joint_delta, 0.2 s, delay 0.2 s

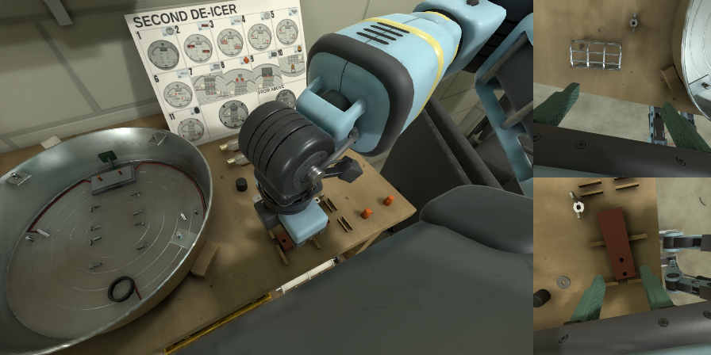R joints 137 34 -104 137 -83 84 7, 328 -142 57, 2 -13 -99, -100 -7 -1, 48. L joints 42 100 3 128 108 -96 38, 342 412 149, 0 -1 -100, 0 -100 1, 110. Torso joints 377. Base. Head -26 52. Camera 193 -32 413, 56 -27 -78, -43 -90 0

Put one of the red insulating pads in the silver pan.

R481495486494481497502500 L498501501500500501500500 B500500500 E500500
